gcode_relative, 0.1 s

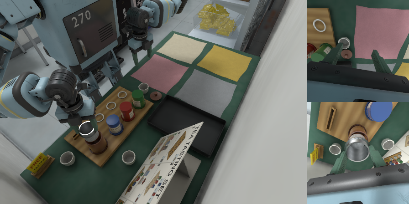R 366 -349 166, 7 -5 -100, 71 70 1, 56. L 285 79 164, 1 1 -100, 18 98 1, 75. Base. Camera 777 -453 729, -40 48 -78, 80 60 -4

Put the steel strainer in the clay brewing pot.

T1 G91 G1 X1.3 Y-0.3 Z-0.7 A0.0 B0.0 C0.0 S52.2
